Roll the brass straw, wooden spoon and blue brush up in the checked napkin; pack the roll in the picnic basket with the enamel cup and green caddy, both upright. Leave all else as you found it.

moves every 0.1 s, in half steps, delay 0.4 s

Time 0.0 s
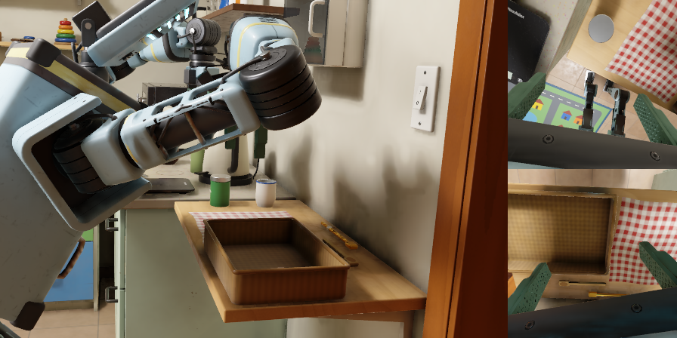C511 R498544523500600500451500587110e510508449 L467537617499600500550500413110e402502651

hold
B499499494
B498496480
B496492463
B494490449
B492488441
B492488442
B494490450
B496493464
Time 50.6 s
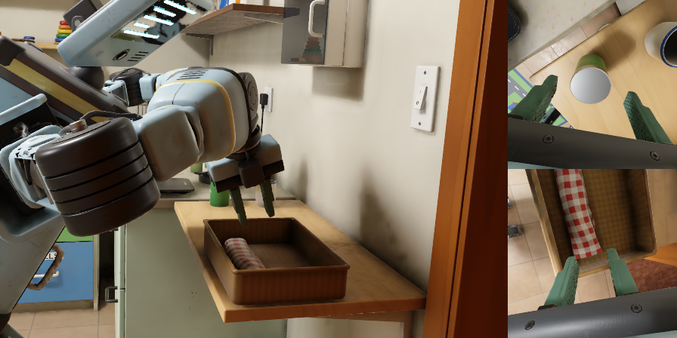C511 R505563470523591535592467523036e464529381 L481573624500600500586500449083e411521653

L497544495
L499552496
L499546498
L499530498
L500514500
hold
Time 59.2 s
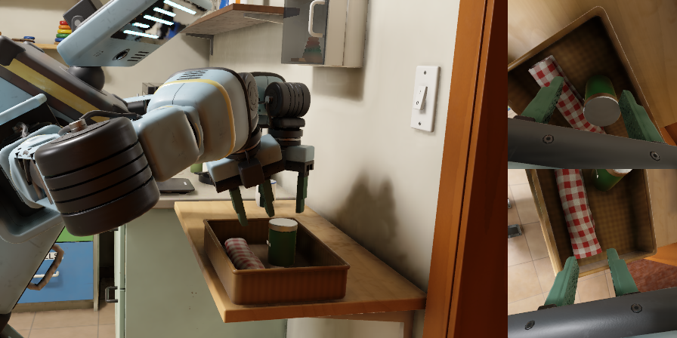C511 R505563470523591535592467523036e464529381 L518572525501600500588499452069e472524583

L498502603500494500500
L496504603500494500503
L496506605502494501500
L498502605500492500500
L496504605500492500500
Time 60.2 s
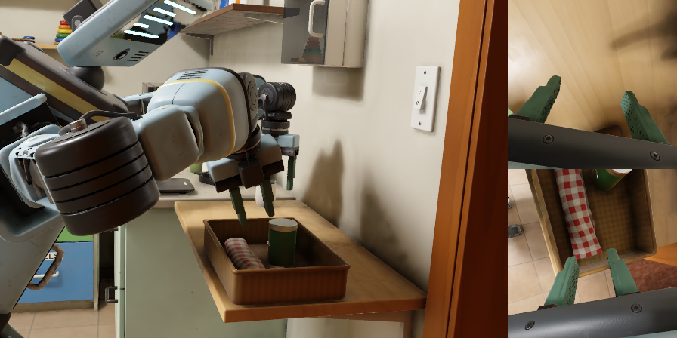C511 R505563470523591535592467523036e464529381 L515575583500600500593500464078e454527627

L496504603500492500500
L495504598500494500500
L497502578502496501500
L498502553502496501500
L501502527
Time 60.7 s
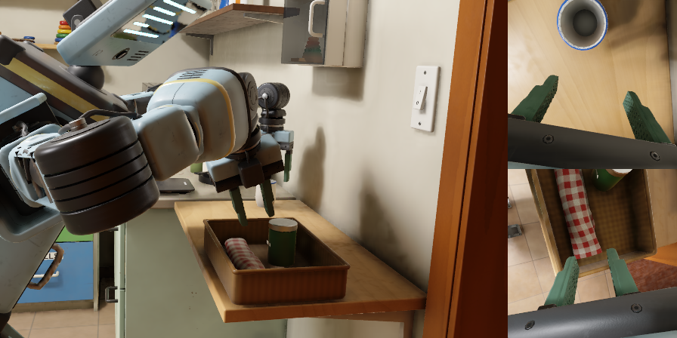C511 R505563470523591535592467523036e464529381 L514575609500600500595500469081e443528638

hold
L500500500
hold
hold
L501508498
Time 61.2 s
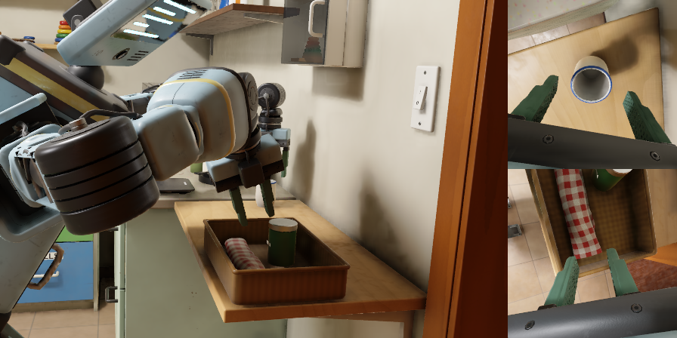C511 R505563470523591535592467523036e464529381 L513576627500600500596500473081e438530643

L499520496
L497538495
L497552495
L499550498
L500536500
L500520500
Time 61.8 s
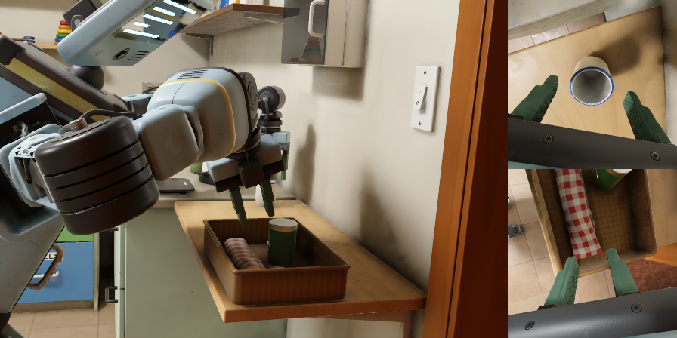C511 R505563470523591535592467523036e464529381 L512579627500600500596500473081e438531643

hold
hold
L500500500500500500496
hold
L500500500500500500496
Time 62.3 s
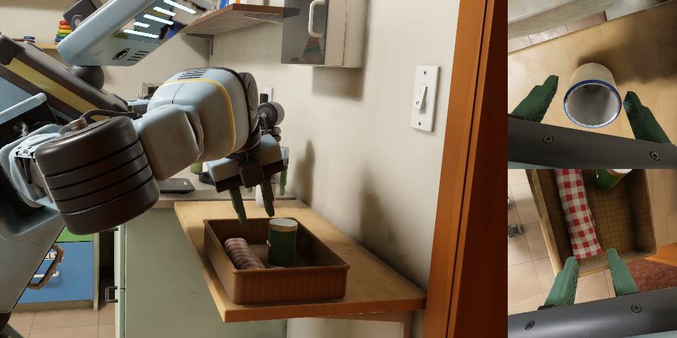C511 R505563470523591535592467523036e464529381 L512589626500600500596500473081e438536643

hold
L500500500500500500496
hold
L500500500500500500496
hold
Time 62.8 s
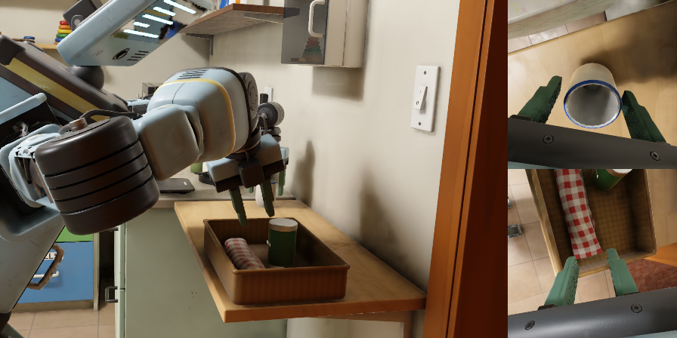C511 R505563470523591535592467523036e464529381 L512589626500600500596500473073e438536644

L500500500500500500496
hold
L500500500500500500496
hold
L500500500500500500496
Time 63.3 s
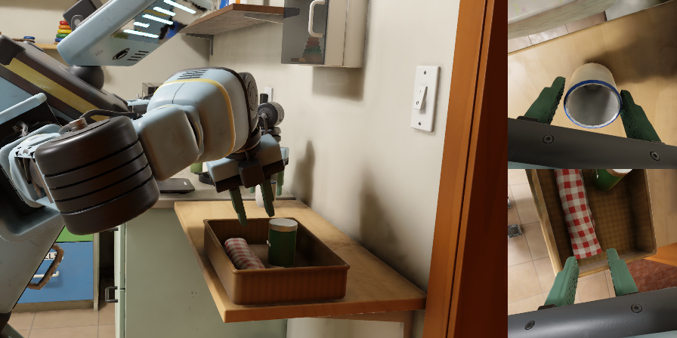C511 R505563470523591535592467523036e464529381 L512589626500600500596500473061e438536644

hold
L500500500500500500496
hold
hold
hold
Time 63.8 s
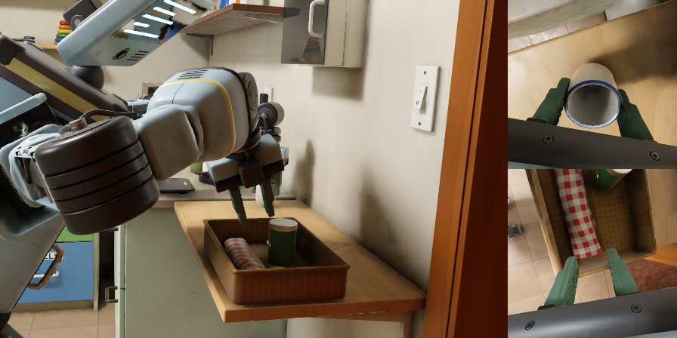C511 R505563470523591535592467523036e464529381 L512589626500600500596500473054e438536644

L500488500
L499476498
L500460492e499474498
L500452479e506470493
L500458454
L501474430
L501482415
L501488407
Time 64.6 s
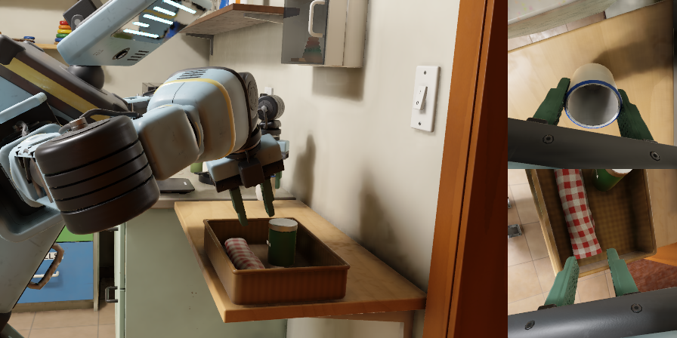C511 R505562470523591535592467523036e464529381 L512583625500600500596500473054e438533643

L502488405
L502488405
L502488405
L500490404e537486458
L499490406e535482456
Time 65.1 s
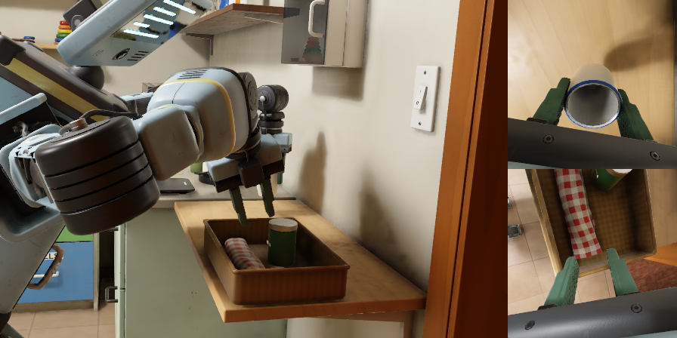C511 R505563470523591534592467523036e464529381 L512577604500600500596500473054e443529638

L501490407
L502490405
L500488404
L500488404
L501488407
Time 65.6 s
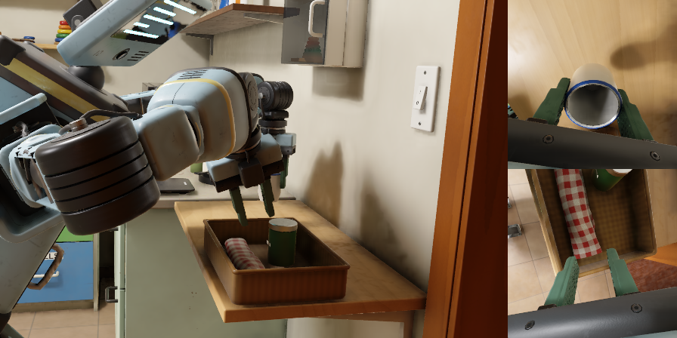C511 R505562470523591534592467523036e464529381 L513573578500600501596500473054e453526627

L501490407
L501492407
L501496409
L501502415
L500518434
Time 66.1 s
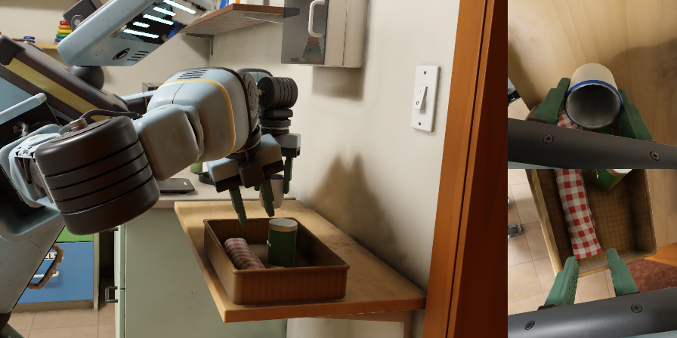C511 R505563470523591534592468523036e464529381 L513571554500600501596500473054e464523611

L500536456e509510467
L502554480
L500562494
L501556498
L500542500
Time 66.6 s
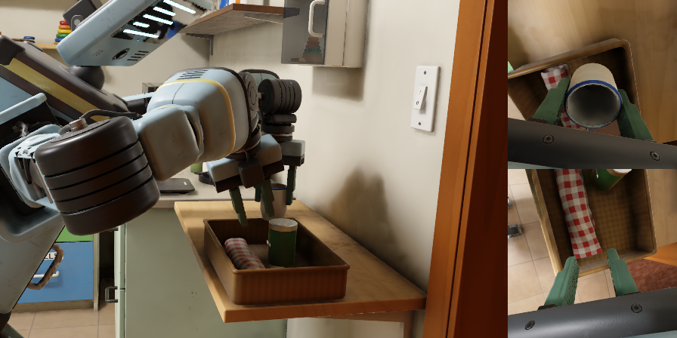C511 R505563470523591535592467523036e464529381 L514573529500600501596500473054e470523593

L500526500
L500514500
hold
hold
L499500502499500502513
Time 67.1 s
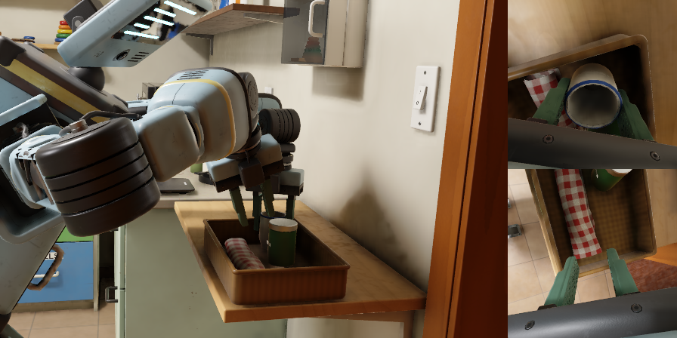C511 R505563470523591535592467523036e464529381 L514587528500600501596500473054e472530591

hold
hold
hold
hold
L501490498
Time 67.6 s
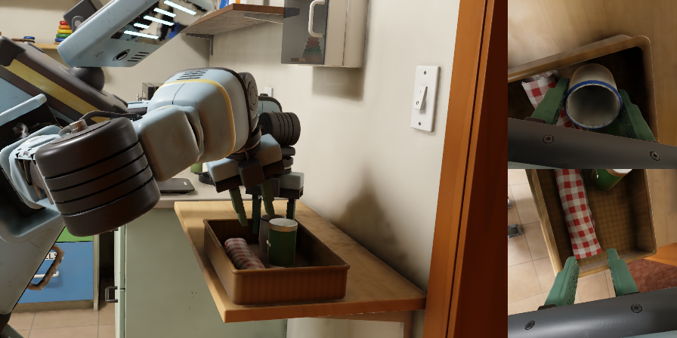C511 R505563470523591535592467523036e464529381 L514588528500600500596500473064e472531591

L500476500
L500458500
L497444503
L488442513
L477448529
L465460550
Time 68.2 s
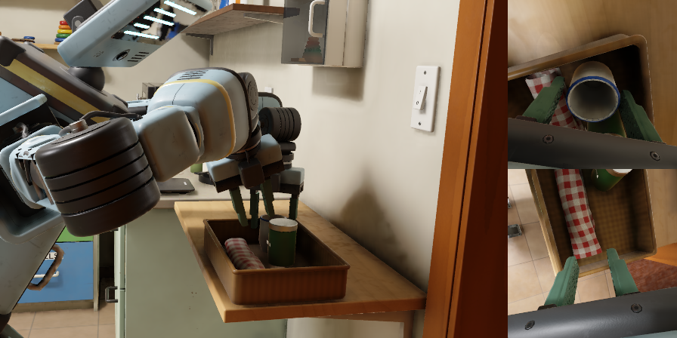C511 R505563470523591535592468523036e464529381 L514584528500600500596501473067e471530591

L450472567
L444478576500500500500
L444480576e458484584
L442480575500500500500
L441478577
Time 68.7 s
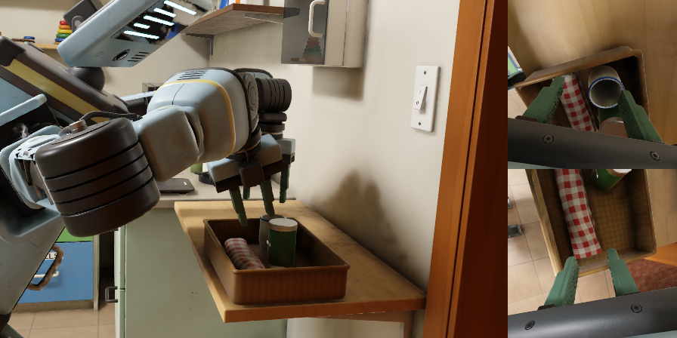C511 R505563470523591535592467523036e464529381 L508571536500600500596500473067e468522598

L444480574
L450482569
L463486550
L477492531
L487498515
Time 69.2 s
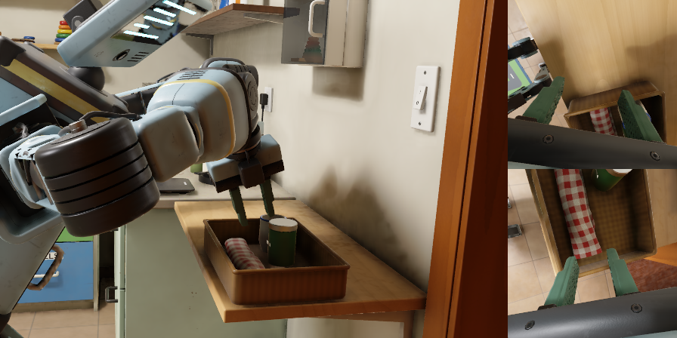C511 R505563470523591535592467523036e464529381 L493565555501600500596499473067e456519622

hold
L500500500
hold
hold
hold
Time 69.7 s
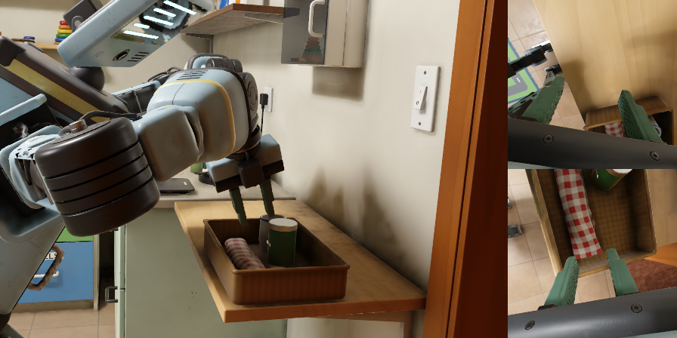C511 R505563470523591535592467523036e464529381 L484562567500600500596500473067e447520633

hold
hold
hold
hold
hold
